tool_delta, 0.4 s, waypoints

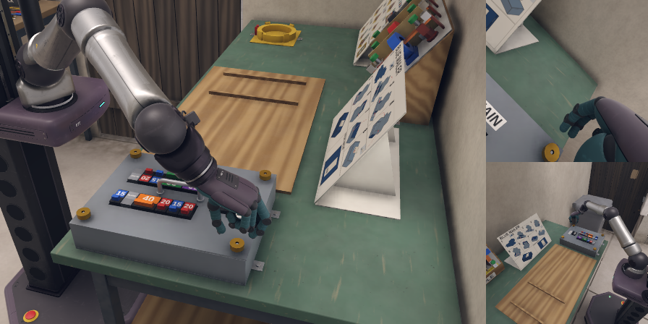R -6 549 597, 0 100 0, 100 0 -6, 40, tips 15 19 124, 24 75 125, 7 75 125, -10 40 66, -22 39 60. Base. Camera 672, 0 56 83, 100 -1 0

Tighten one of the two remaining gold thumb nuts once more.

R500500535500500500496t500502500i500499500m500498501r500500500l501501499
